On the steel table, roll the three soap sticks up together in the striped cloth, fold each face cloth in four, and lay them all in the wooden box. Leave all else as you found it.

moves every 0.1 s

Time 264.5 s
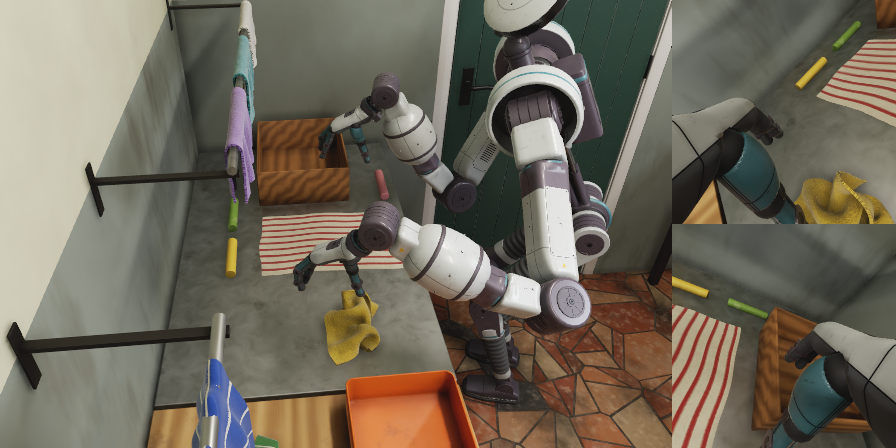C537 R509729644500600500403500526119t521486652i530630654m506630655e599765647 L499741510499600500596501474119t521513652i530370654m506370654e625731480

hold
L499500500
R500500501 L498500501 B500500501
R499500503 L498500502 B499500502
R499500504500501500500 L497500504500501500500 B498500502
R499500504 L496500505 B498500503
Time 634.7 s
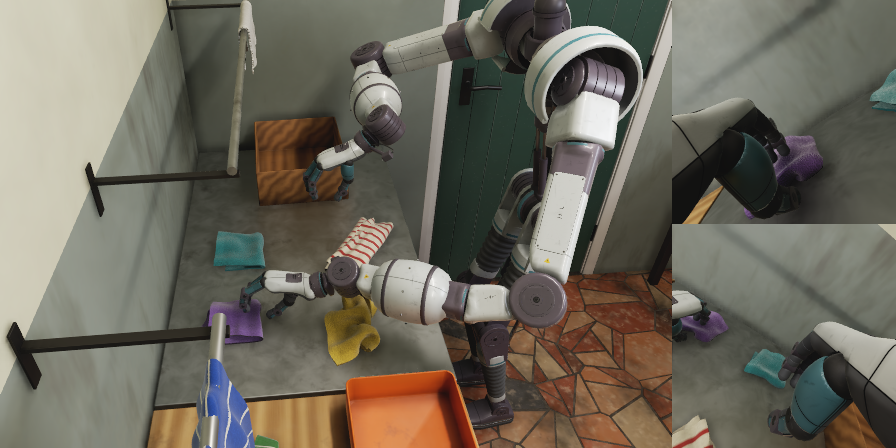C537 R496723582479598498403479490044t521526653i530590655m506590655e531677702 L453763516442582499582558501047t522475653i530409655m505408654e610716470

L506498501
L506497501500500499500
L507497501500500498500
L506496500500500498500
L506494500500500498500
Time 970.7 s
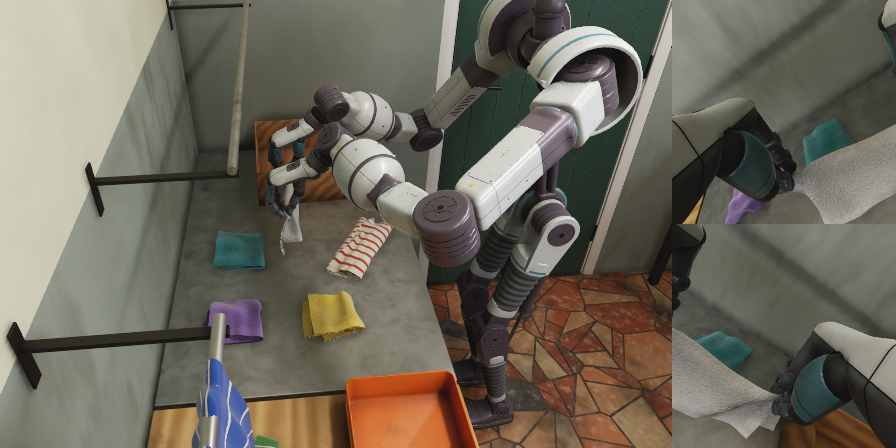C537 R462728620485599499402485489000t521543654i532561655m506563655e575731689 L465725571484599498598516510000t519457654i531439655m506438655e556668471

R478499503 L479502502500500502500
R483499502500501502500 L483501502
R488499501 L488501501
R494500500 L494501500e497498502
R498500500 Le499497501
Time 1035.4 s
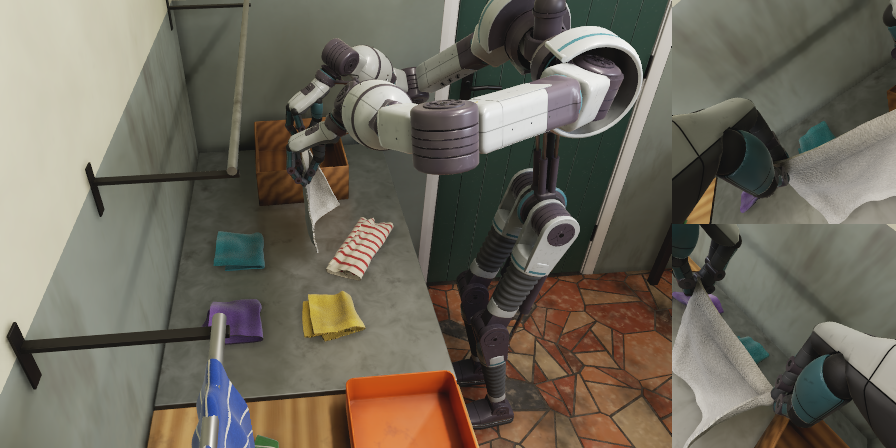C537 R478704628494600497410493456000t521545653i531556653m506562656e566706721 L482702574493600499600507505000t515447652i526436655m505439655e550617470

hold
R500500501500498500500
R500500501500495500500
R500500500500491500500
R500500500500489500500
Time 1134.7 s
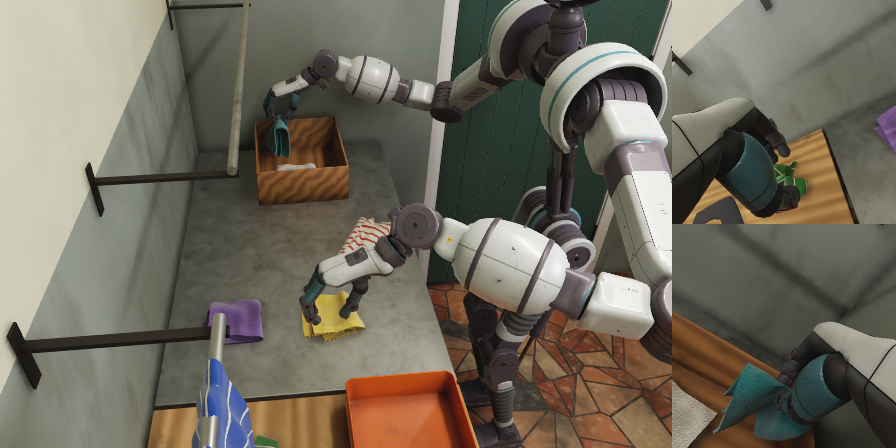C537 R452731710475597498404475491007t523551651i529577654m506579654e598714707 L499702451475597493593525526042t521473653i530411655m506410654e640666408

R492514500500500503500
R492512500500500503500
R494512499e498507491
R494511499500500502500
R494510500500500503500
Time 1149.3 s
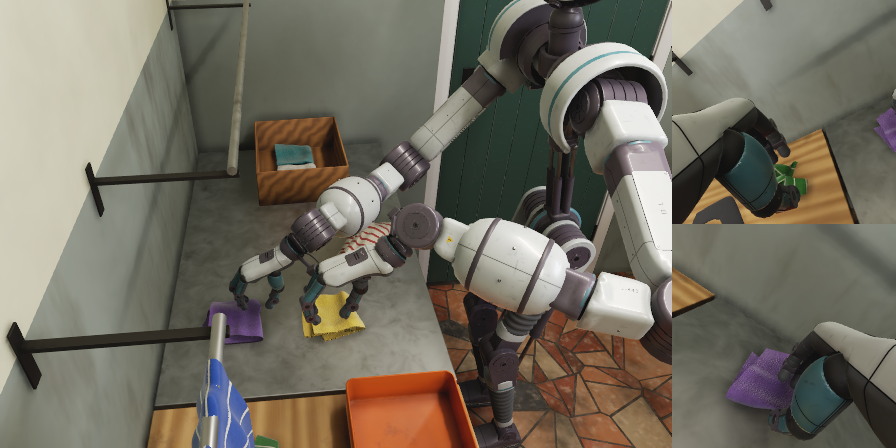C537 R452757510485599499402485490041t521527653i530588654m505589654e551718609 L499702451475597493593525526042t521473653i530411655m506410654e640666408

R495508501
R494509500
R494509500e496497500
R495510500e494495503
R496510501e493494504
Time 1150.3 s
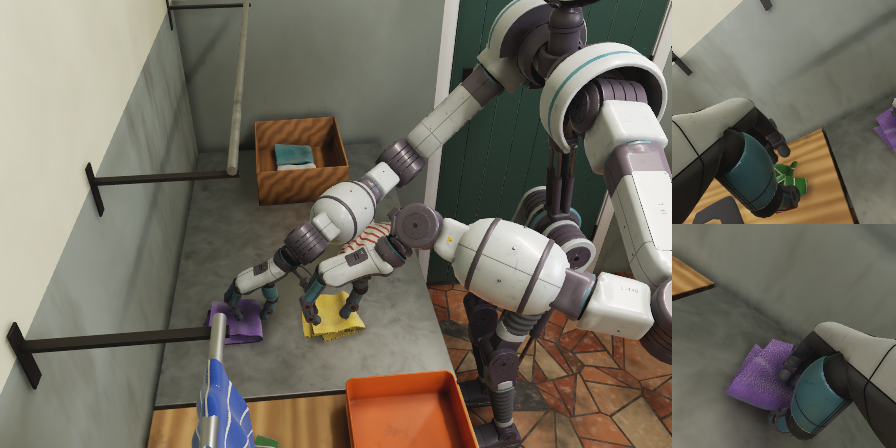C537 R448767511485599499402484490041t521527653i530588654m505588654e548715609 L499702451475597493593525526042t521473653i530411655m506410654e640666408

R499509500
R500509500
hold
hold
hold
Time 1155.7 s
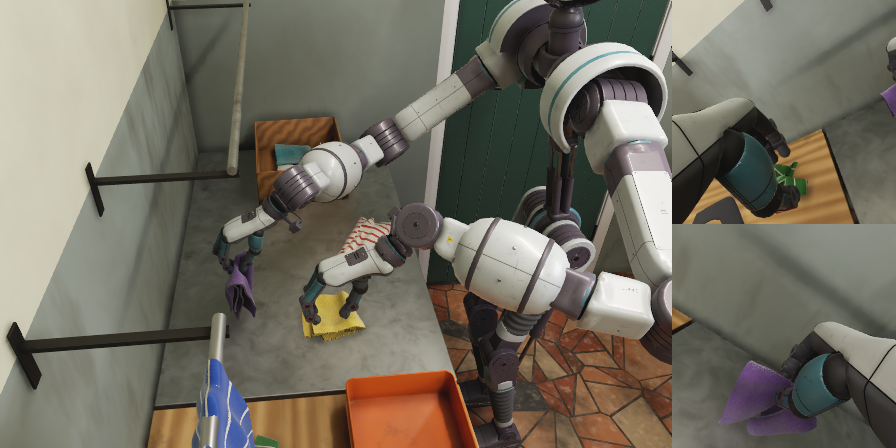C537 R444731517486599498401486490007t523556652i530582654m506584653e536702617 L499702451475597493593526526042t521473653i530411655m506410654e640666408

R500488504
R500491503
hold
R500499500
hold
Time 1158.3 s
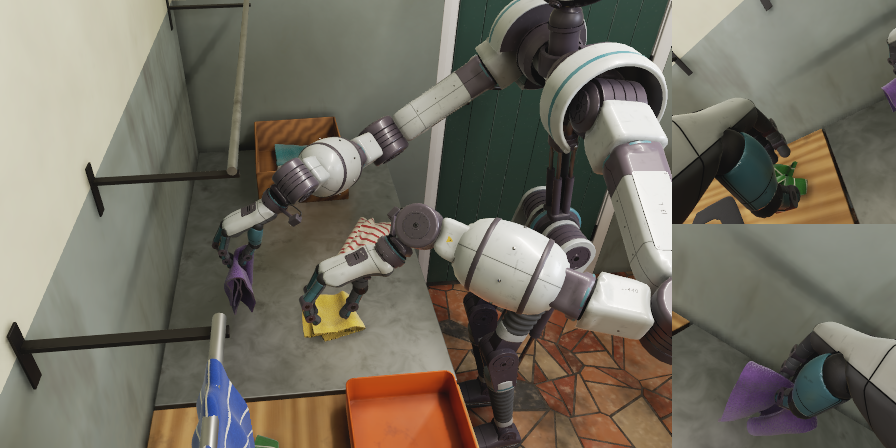C537 R444728518487599499401487490007t523556652i530582654m506584653e536702618 L499702451475597493593525526042t521473653i530411655m506410654e640666408

R504492516
R505488525500500501500
R507487531e500502530
R508485537e501501535
R508484540e502501536
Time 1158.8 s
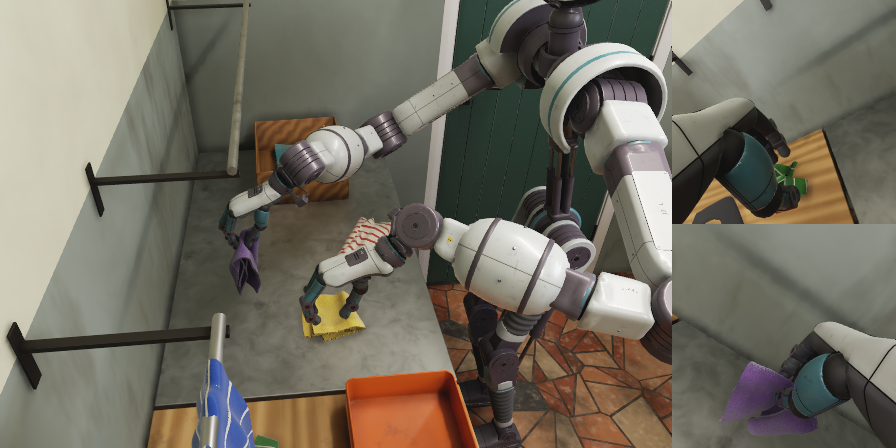C537 R447722531485599499402485490007t523556652i530582654m506584653e536703631 L499702451475597493593525526042t521473653i530411655m506410654e640666408

R509483542500500500500e504501537
R509484543e505500538
R508485543
R507487542
R506491541
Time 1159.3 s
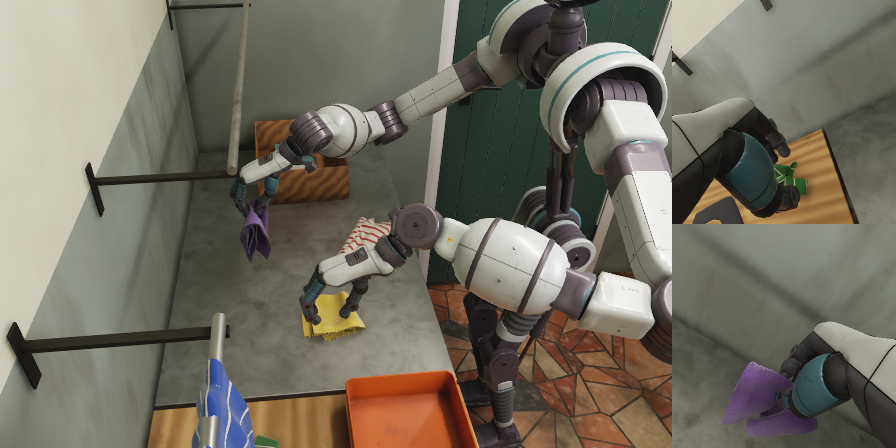C537 R451714553484599498402484490007t523556652i530582654m506584653e540704651 L499702451475597493593526526042t521473653i530411655m506410654e640666408

R505492541500500500500
R505492543e510496538
R505493546e511494540
R505492548e514494540
R505493549501500500500e516494540
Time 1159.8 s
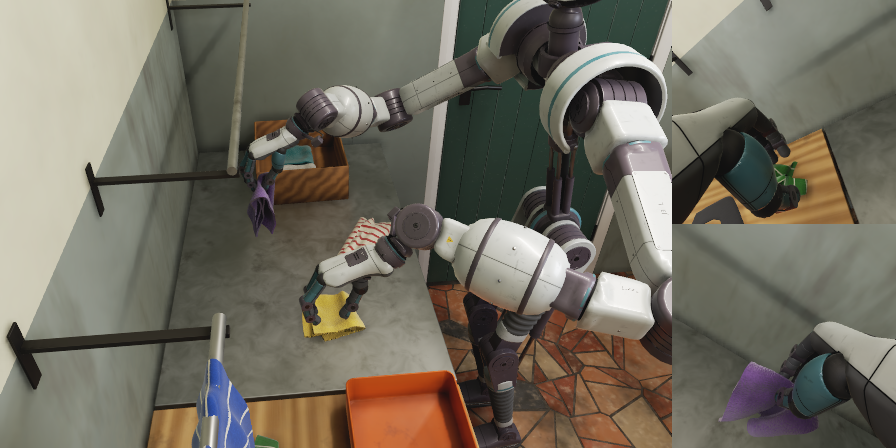C537 R454710577484599498402484490007t523556652i530582654m506584653e546702671 L499702451475597493593525526042t521473653i530411655m506410654e640666408

R504493549e517492540
R504495549500500500500e519492540
R504493548e520491538
R504495547e520490536
R503495543e519489533
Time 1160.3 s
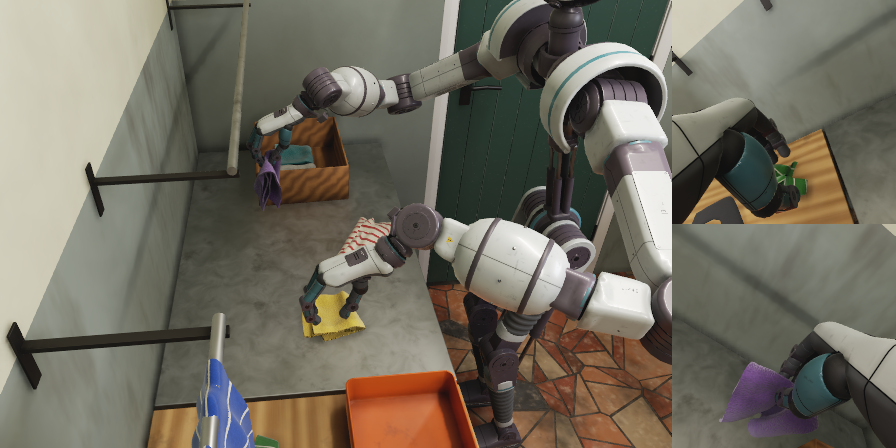C537 R456706602483599498402483490007t523556652i530582654m506584653e556698692 L499702451475597493593526526042t521473653i530411655m506410654e640666408

R503496540e518489530
R503496534e517490526
R502497530
R501497524
R501500518
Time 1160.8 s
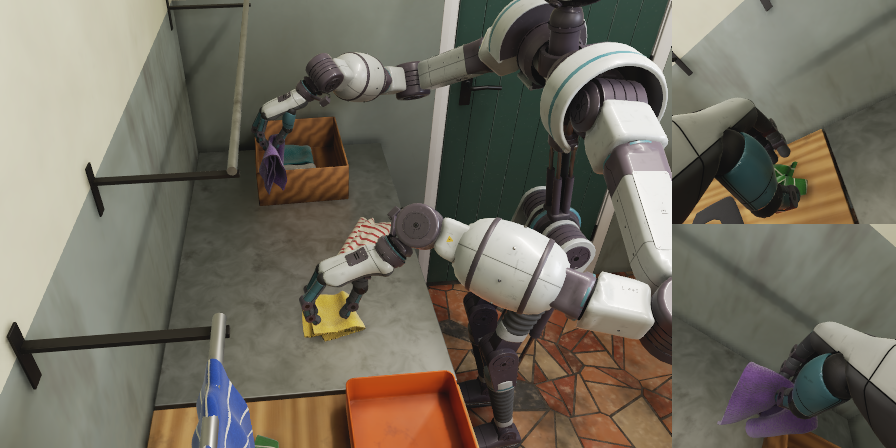C537 R458704620483599498402483490007t523556652i530582654m506584653e565693705 L499702451475597493593525526042t521473653i530411655m506410654e640666408

R500500509
hold
R500500500
hold
R500499500500500501500
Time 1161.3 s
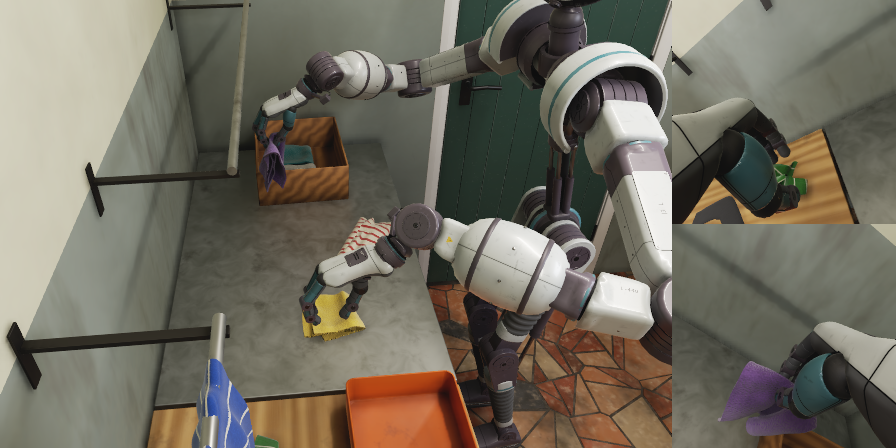C537 R458704622483599498402483490007t523556652i530582654m506584653e566692707 L499702451475597493593525526042t521473653i530411655m506410654e640666408

hold
R500500500
hold
hold
hold
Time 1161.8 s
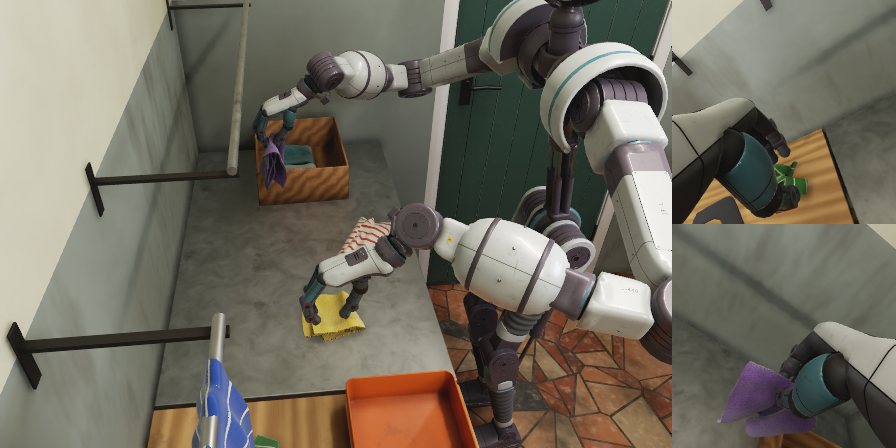C537 R458704622483598498402483490007t523556652i530582654m506584653e566692707 L499702451475597493593525526042t521473653i530411655m506410654e640666408

hold
hold
hold
hold
hold
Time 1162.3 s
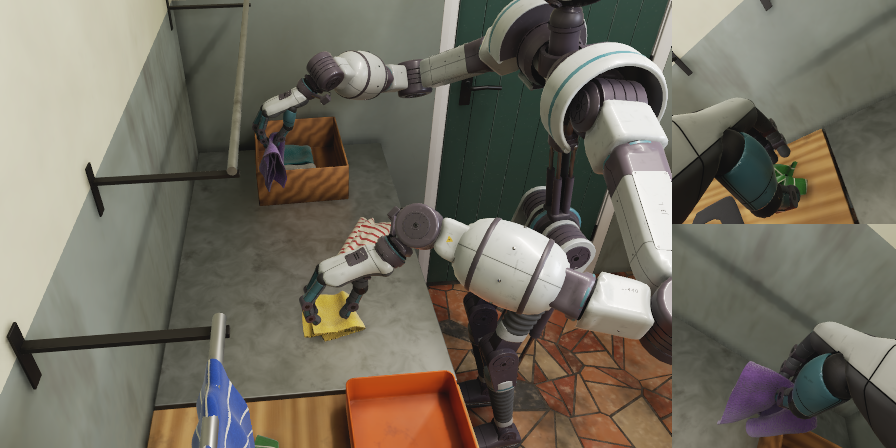C537 R458704622483598498402483490007t523556652i530582654m506584653e566692707 L499702451475597493593525526042t521473653i530411655m506410654e640666408

hold
hold
hold
hold
hold
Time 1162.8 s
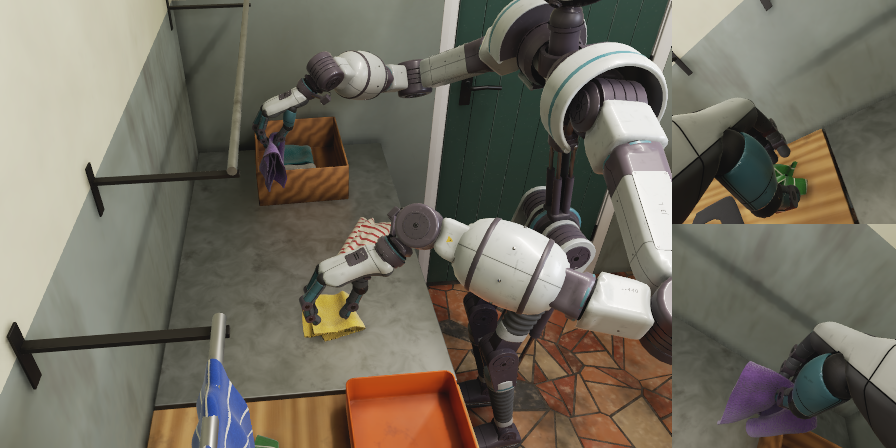C537 R458704622483598498402483490007t523556652i530582654m506584653e566692707 L499702451475597493593525526042t521473653i530411655m506410654e640666408

hold
hold
Re501514491
Re503527481
Re504532476
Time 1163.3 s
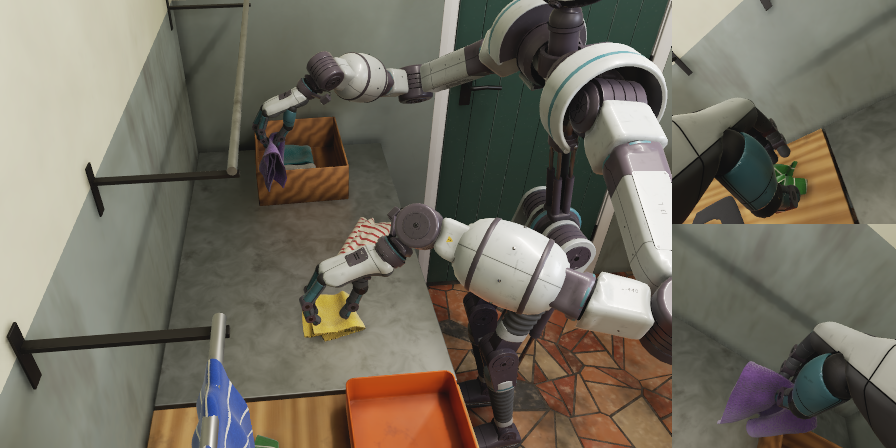C537 R458704622483599498402483490007t523556652i530582654m506584653e567698703 L499703452476597493593525526042t521473653i530411655m506410654e640666408

Re504529474
Re504529472
Re504528470
Re504527469
R500500499e503526467
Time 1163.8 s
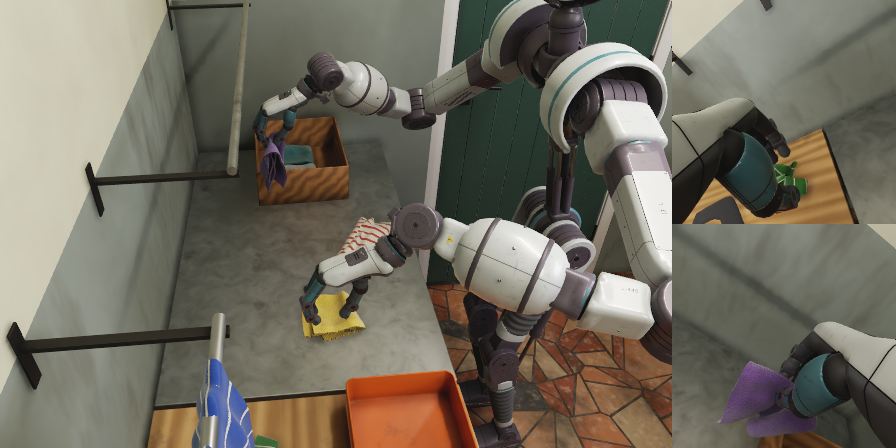C537 R458704622482598498402482490007t523556652i530582654m506584653e569713688 L499702451475597493593526526042t521473653i530411655m506410654e640666408

Re502525465
Re502521469
R500500500
hold
hold
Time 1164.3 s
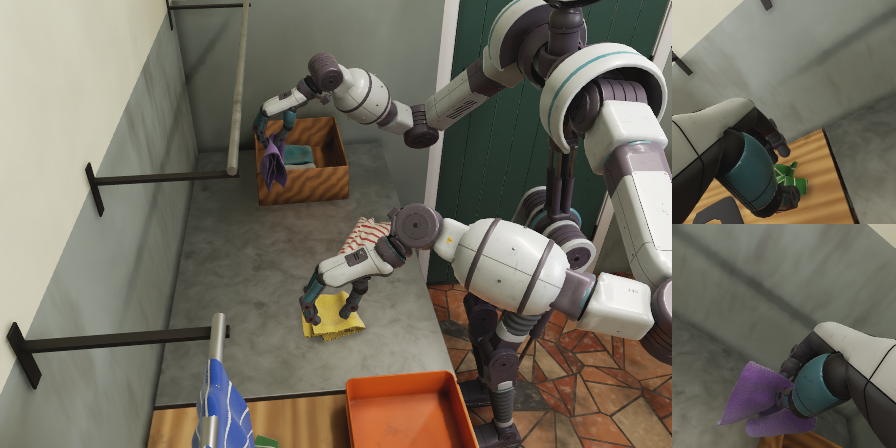C537 R458704622482598498402482490007t523556652i530582654m506584653e570721677 L499702451475597493593525526042t521473653i530411655m506410654e640666408

hold
hold
hold
R501499507
R501498516
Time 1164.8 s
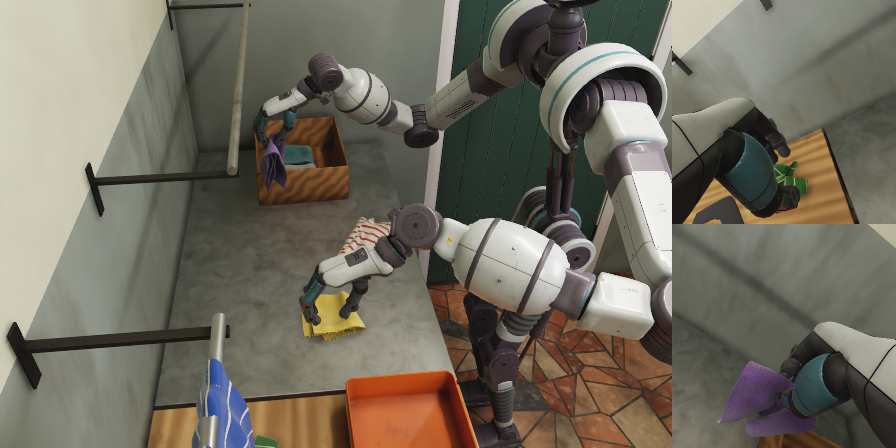C537 R458704623482598499402482490007t523556652i530582654m506584653e571721678 L499702451475597493593525526042t521473653i530411655m506410654e640666408

R501497524
R502497530
R502498535
R502497538
R502497542500500499500
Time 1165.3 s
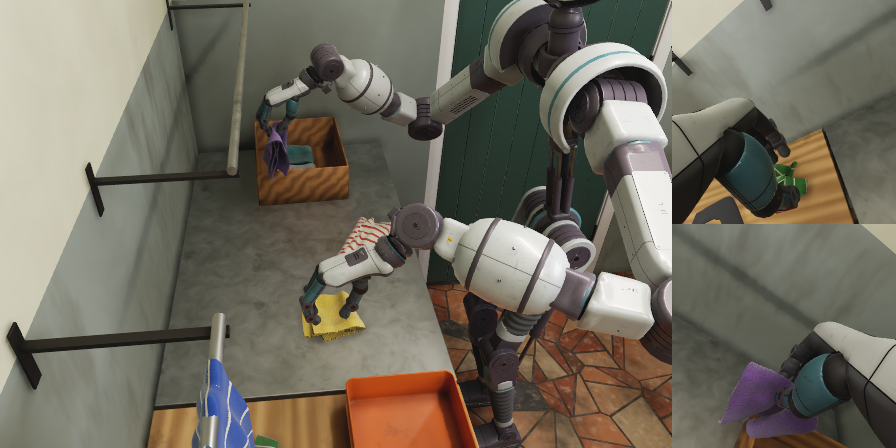C537 R459703639482598498402482490007t523556652i530582654m506584653e576718687 L499702451475597493593525526042t521473653i530411655m506410654e640666408

R501497544
R501498545e514494519
R502499546
R501498545
R500498544500501500500
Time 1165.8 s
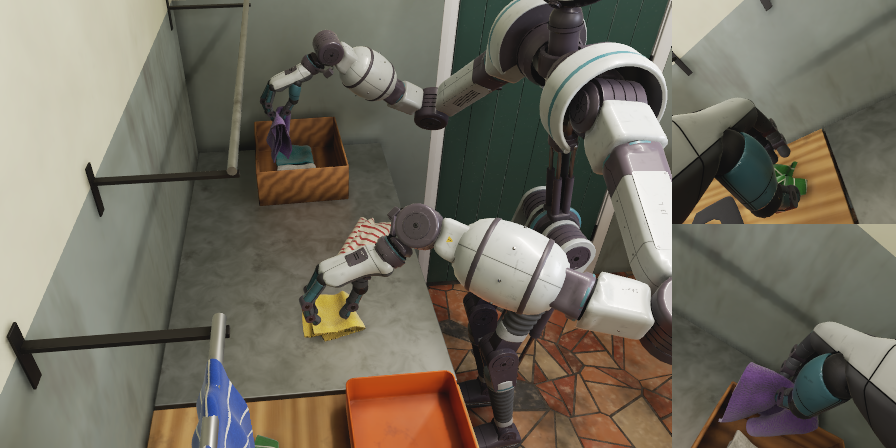C537 R459702663483599498402483490007t523556652i530582654m506584653e583714698 L499702451475597493593525526042t521473653i530411655m506410654e640666408

R500500544
R500501545
R500501548
R499500549
R499501549
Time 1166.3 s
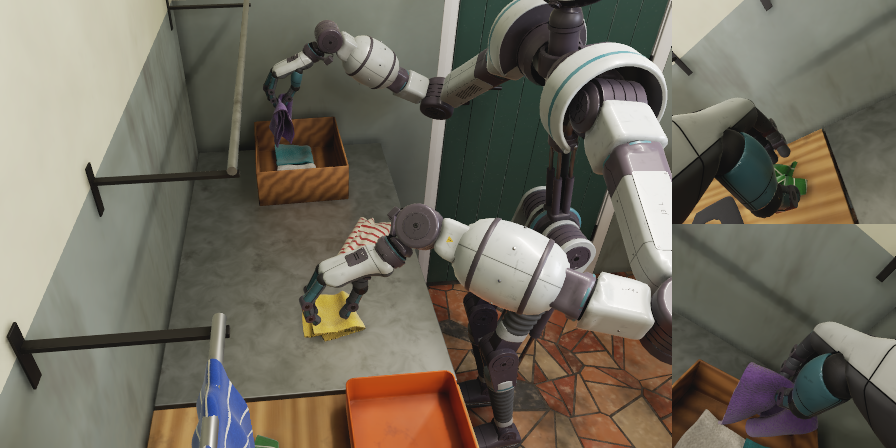C537 R459702687483599498402483491007t523556652i530582654m506584653e590709708 L499702451475597493593525526042t521473653i530411655m506410654e640666408

R499502545
R499502538e505494508
R498504529e503497504
R498510520
R497517515501500501500
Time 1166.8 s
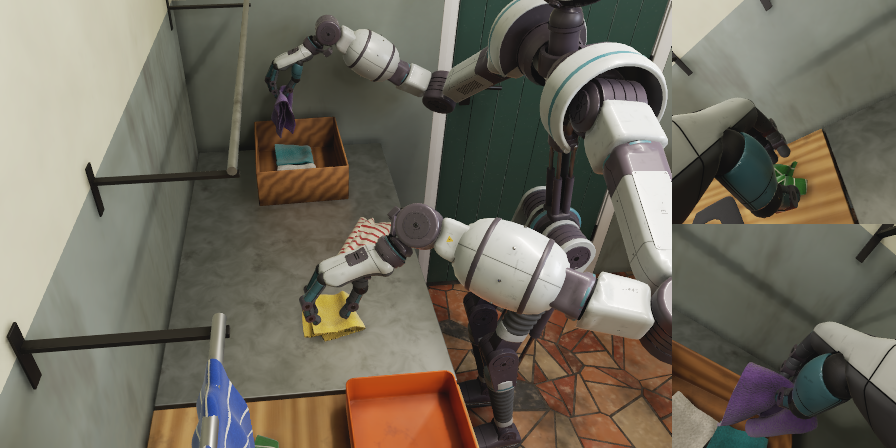C537 R458704706483599498402483491007t523556652i530582654m506584653e593706712 L499702451475597493593525526042t521473653i530411655m506410654e640666408

R497526511500500502500
R496531509500500502500
R497530506500500502500
R497524504500500502500
R499513502
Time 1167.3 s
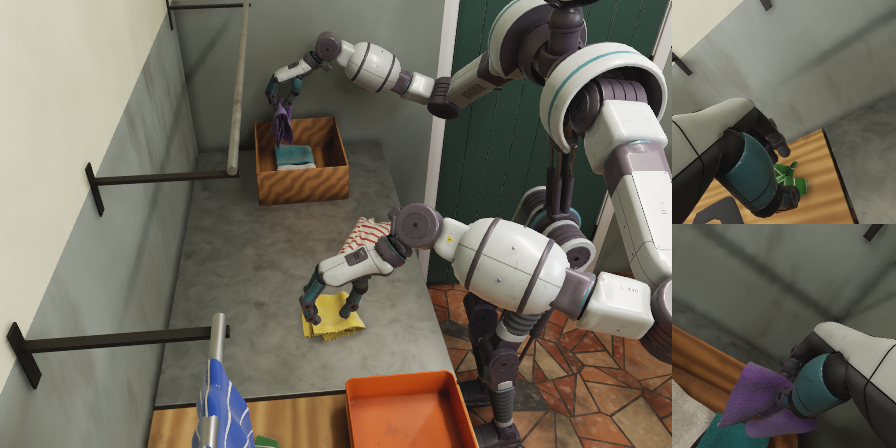C537 R456718710480598498402480490007t523556652i530582654m506584653e597711709 L499702452475597493593525526042t521473653i530411655m506410654e640666408

hold
hold
hold
hold
hold
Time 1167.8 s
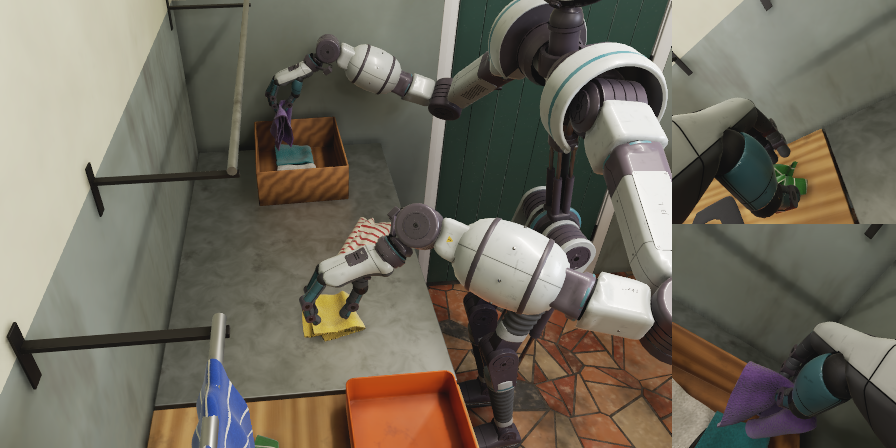C537 R456719710480598498403480490007t523556651i530582654m506584653e597712709 L499702451475597493593525526042t521473653i530411655m506410654e640666408

R499499500
hold
hold
hold
hold
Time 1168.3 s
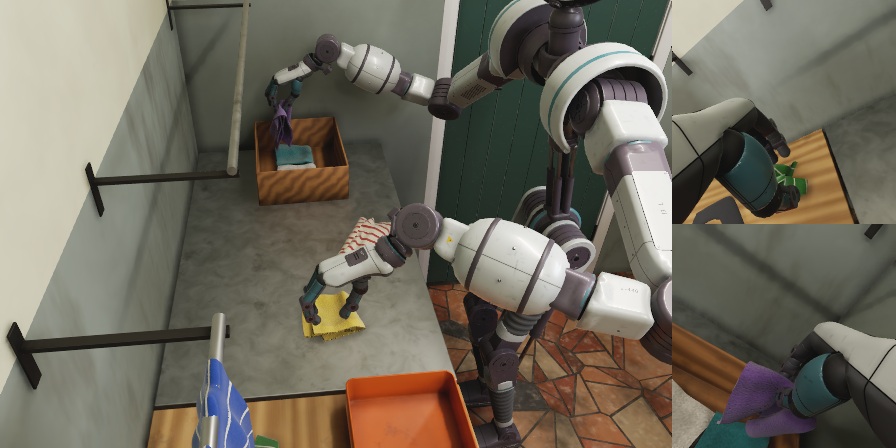C537 R456719710480598498403480491007t523556651i530582654m506584653e597711709 L499702451475597493593525526042t521473653i530411655m506410654e640666408

hold
hold
hold
hold
hold
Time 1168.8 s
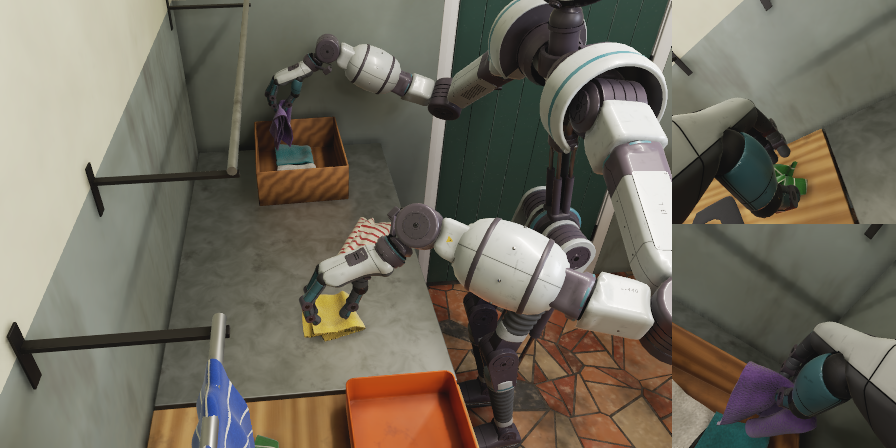C537 R456719710480598498403480491007t523556651i530582654m506584653e597711709 L499702451475597493593525526042t521473653i530411655m506410654e640666408

hold
hold
hold
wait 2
R498502500500500501500
R496506499
